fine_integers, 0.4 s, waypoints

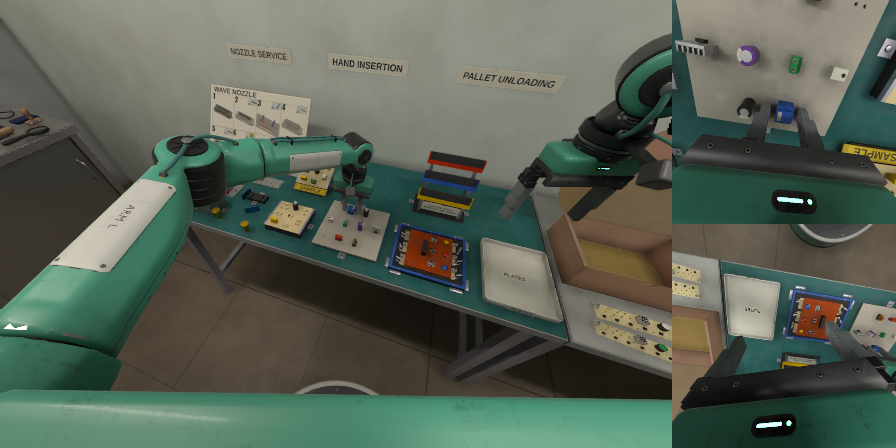R 429 -353 270, 0 0 -100, 0 100 0, 110. L 684 -44 27, 0 0 -100, 32 95 0, 37. Camera 134 -1 564, 67 1 -74, 1 -100 0
42932,-35308,27038,-5,-31394,-18,11000,68419,-4401,2747,-5033,-30985,38,3667

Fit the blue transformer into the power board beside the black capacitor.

42943,-35279,27040,-6,-31404,-1,11000,68419,-4364,2793,-5016,-30987,44,1467
